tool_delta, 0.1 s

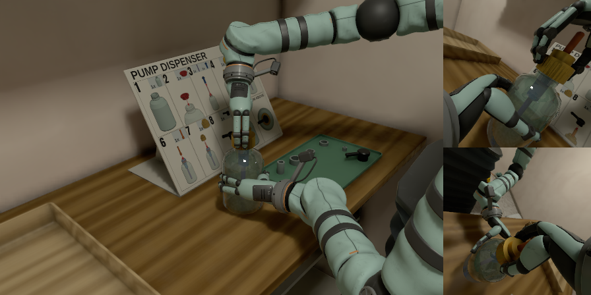R 37 343 724, 0 100 0, -13 0 -99, 47, tips 12 6 105, 20 66 106, 5 65 106. L 35 434 716, -24 24 94, 97 0 25, 81, tips 13 14 101, 18 -81 106, 4 -81 106. Base. Camera 513, -1 45 89, 100 2 0

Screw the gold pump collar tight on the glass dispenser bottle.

R500499501500500531496t500500500i500495500m500499499 L500500500500500500488t499487502i499520502m500511499 B500500500
